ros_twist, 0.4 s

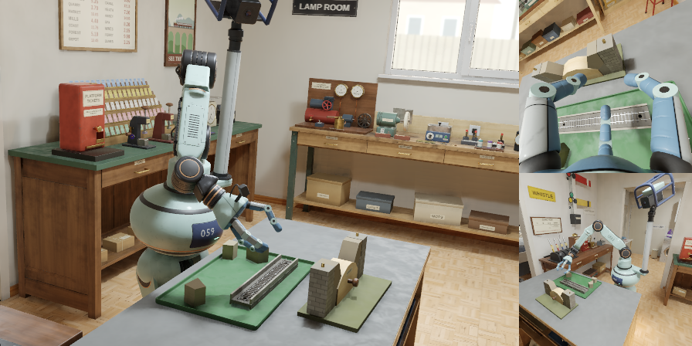R 555 -268 165, 74 37 -55, -18 -68 -71, 62, tips 0 -40 147, 34 20 147, -33 19 146. Base. Camera 1341 -1247 615, -63 75 -22, 76 65 6

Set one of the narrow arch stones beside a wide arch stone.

twist: {linear: {x: -0.078, y: -0.079, z: -0.016}, angular: {x: -0.55, y: 0.65, z: 0.26}}
gripper: {position: 0.064}
thumb: {thumb_x: 0.000, thumb_y: 0.000, thumb_z: 0.000}
index: {index_x: 0.000, index_y: 0.000, index_z: 0.000}
middle: {middle_x: 0.000, middle_y: 0.000, middle_z: 0.000}
cmd_vel: {linear: {x: 0.000, y: 0.000}, angular: {z: 0.000}}
